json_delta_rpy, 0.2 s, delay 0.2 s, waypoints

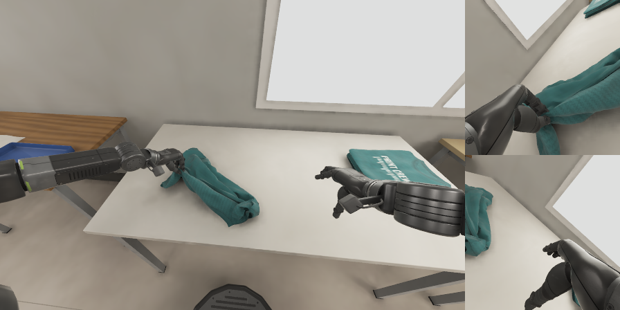R 375 -248 1020, 18 5 -98, 97 15 18, 96, tips 15 -12 123, 21 106 124, 4 106 125, -13 107 122, -28 104 102. L 521 267 916, 14 -10 -98, -84 51 -17, 0, tips 15 -38 126, 21 -52 126, 4 -53 126, -13 -47 122, -28 -49 109. Base. Head 5 42. Camera 83 8 1429, 73 6 -68, 9 -100 0

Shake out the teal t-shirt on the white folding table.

{"right": {"position": {"x": 9.8, "y": -17.5, "z": 7.2}, "rotation": {"roll": 7.6, "pitch": 0.6, "yaw": -6.1}}, "left": {"position": {"x": -0.1, "y": -0.1, "z": -0.7}, "thumb": {"thumb_x": 3.8, "thumb_y": -38.4, "thumb_z": -19.7}, "index": {"index_x": -2.4, "index_y": 22.3, "index_z": -10.1}, "middle": {"middle_x": -0.2, "middle_y": 10.7, "middle_z": -5.8}, "ring": {"ring_x": 0.0, "ring_y": 0.1, "ring_z": 0.0}, "little": {"little_x": 0.1, "little_y": 0.1, "little_z": -0.1}}, "base": {"forward": -0.2, "left": 0.2, "turn_left": 0.0}, "head": {"pan": 0.0, "tilt": -0.1}}
